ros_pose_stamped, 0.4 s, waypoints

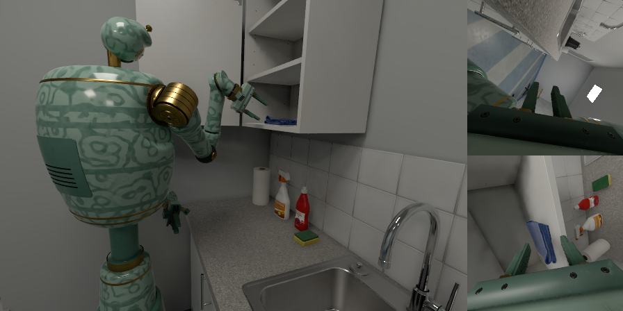R 389 -385 588, 60 -64 -48, -31 37 -87, 60. L 180 -97 82, -61 -75 -26, -1 -32 95, 26. Camera -492 -658 562, 90 40 -18, 41 -91 2
right_pose: {position: {x: 0.3887, y: -0.3845, z: 0.5879}, orientation: {x: -0.307, y: 0.805, z: -0.471, w: 0.190}}
right_gripper: {position: 0.0595}
left_pose: {position: {x: 0.1802, y: -0.0970, z: 0.0818}, orientation: {x: 0.769, y: -0.191, z: -0.259, w: 0.552}}
left_gripper: {position: 0.0258}

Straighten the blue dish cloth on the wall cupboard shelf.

right_pose: {position: {x: 0.3842, y: -0.3331, z: 0.5991}, orientation: {x: -0.309, y: 0.822, z: -0.445, w: 0.175}}
left_pose: {position: {x: 0.1802, y: -0.0974, z: 0.0819}, orientation: {x: 0.769, y: -0.191, z: -0.259, w: 0.552}}
